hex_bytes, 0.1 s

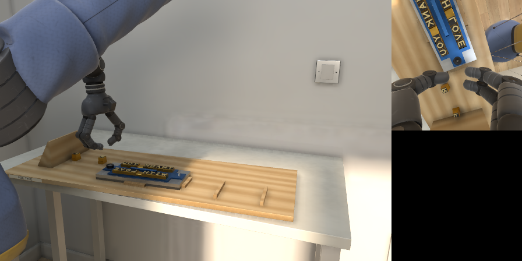R -297 342 1078, 10 100 -2, -67 5 -74, 29, tips 0 -26 159, 15 25 160, -15 25 161. Base. Camera 447, 0 26 97, 100 -1 0

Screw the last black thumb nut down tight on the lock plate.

6E180F7787FD7EE773CF2800800800800800800800800800800800800
